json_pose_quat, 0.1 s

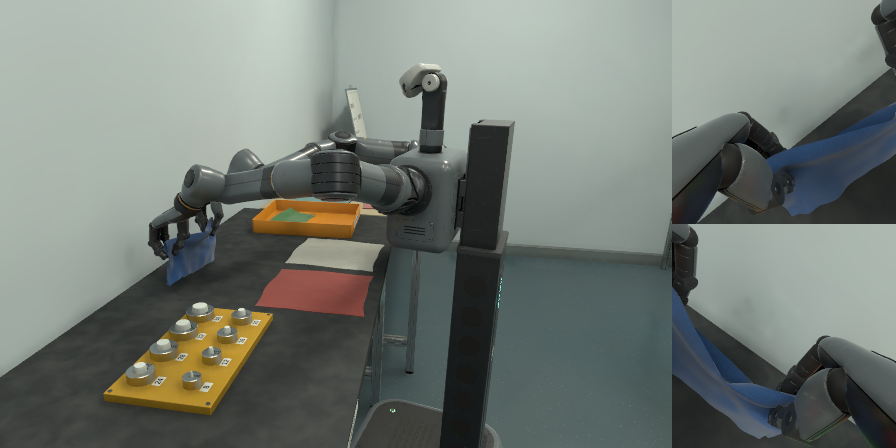R 615 254 105, 2 8 -100, 97 26 4, 0, tips 18 32 123, 24 47 124, 6 49 125, -12 45 119. L 580 433 106, 5 -7 -100, -99 -13 -4, 0, tips 18 -45 120, 25 -60 124, 6 -59 123, -13 -56 121. Base. Camera -244 1351 523, 37 -88 -28, -92 -39 2
{"right": {"position": [0.615, 0.254, 0.105], "rotation": [0.017, -0.609, -0.792, -0.037], "gripper": 0.000, "thumb": [0.018, 0.032, 0.123], "index": [0.024, 0.047, 0.124], "middle": [0.006, 0.049, 0.125], "ring": [-0.012, 0.045, 0.119]}, "left": {"position": [0.580, 0.433, 0.106], "rotation": [0.009, 0.750, -0.661, 0.039], "gripper": 0.000, "thumb": [0.018, -0.045, 0.120], "index": [0.025, -0.060, 0.124], "middle": [0.006, -0.059, 0.123], "ring": [-0.013, -0.056, 0.121]}, "base": [0.000, 0.000, 0.000]}

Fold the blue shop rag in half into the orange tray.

{"right": {"position": [0.610, 0.249, 0.125], "rotation": [0.018, -0.609, -0.792, -0.036], "thumb": [0.020, 0.057, 0.114], "index": [0.022, 0.033, 0.116], "middle": [0.006, 0.040, 0.121]}, "left": {"position": [0.575, 0.429, 0.127], "rotation": [0.010, 0.749, -0.661, 0.039], "thumb": [0.019, -0.058, 0.113], "index": [0.024, -0.046, 0.119], "middle": [0.006, -0.056, 0.122], "ring": [-0.013, -0.055, 0.121]}}
